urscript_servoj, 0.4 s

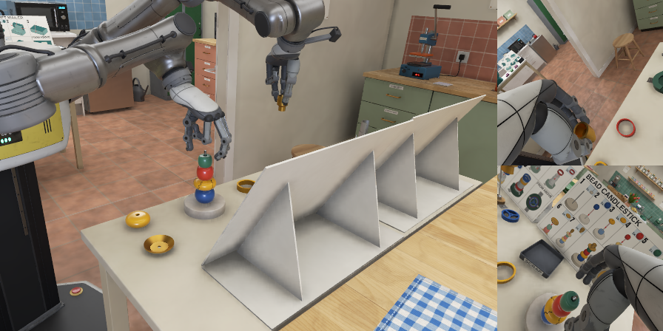R joints 98 19 -61 85 -120 98 -99, 576 154 157, 0 0 -100, 100 0 0, 65, tips 12 10 134, 25 92 136, 7 90 135, -11 43 71. L joints 128 45 -137 70 132 -107 157, 653 376 249, 1 0 -100, 72 -69 0, 20, tips 15 -29 134, 26 -65 136, 6 -65 135, -11 -47 60. Torso joints 637. Base. Camera 1055 -494 473, -45 80 -40, 86 51 5
servoj([1.7147, 0.3269, -1.0726, 1.4860, -2.0976, 1.7109, -1.7343]) # right
rq_move(94) # right
set_thumb([0.012, 0.010, 0.134]) # right
set_index([0.025, 0.092, 0.136]) # right
set_middle([0.007, 0.090, 0.135]) # right
set_ring([-0.011, 0.043, 0.071]) # right
servoj([2.2279, 0.7918, -2.3909, 1.2250, 2.3020, -1.8676, 2.7418]) # left
rq_move(206) # left
set_thumb([0.015, -0.029, 0.134]) # left
set_index([0.026, -0.065, 0.136]) # left
set_middle([0.006, -0.065, 0.135]) # left
set_ring([-0.011, -0.047, 0.060]) # left
set_torso([0.637])
set_base([0.000, 0.000, 0.0000])

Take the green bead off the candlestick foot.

servoj([1.6841, 0.3203, -1.0929, 1.5059, -2.1244, 1.6965, -1.7122]) # right
rq_move(123) # right
set_thumb([0.013, 0.015, 0.134]) # right
set_index([0.025, 0.087, 0.136]) # right
set_middle([0.007, 0.083, 0.135]) # right
set_ring([-0.011, 0.044, 0.071]) # right
servoj([2.2286, 0.7922, -2.3910, 1.2262, 2.3021, -1.8674, 2.7424]) # left
rq_move(242) # left
set_thumb([0.011, -0.043, 0.130]) # left
set_index([0.024, -0.057, 0.133]) # left
set_middle([0.006, -0.059, 0.133]) # left
set_ring([-0.011, -0.046, 0.061]) # left
set_base([0.000, 0.000, -0.0001])
